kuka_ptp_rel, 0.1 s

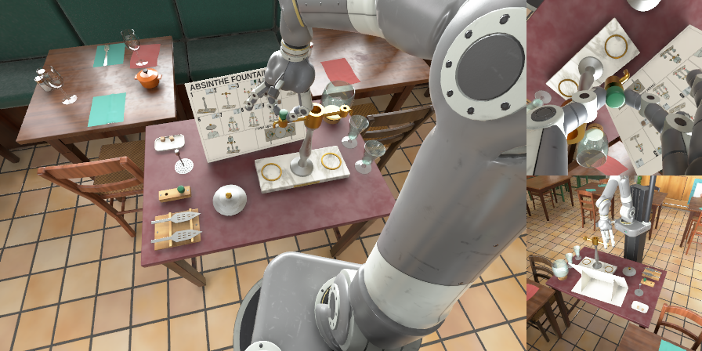R joints -3 12 23 104 -24 74 -64, 512 207 1082, 1 5 -100, 34 94 5, 18, tips 0 -21 175, 30 95 177, 0 20 178, -30 95 176. Torso joints 732. Base. Camera 6 169 1585, 50 10 -86, 19 -98 0

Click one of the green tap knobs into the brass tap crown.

PTP_REL {A1 0.02, A2 -0.03, A3 -0.01, A4 0.41, A5 0.18, A6 -0.48, A7 0.16}
GRIP(2.7)
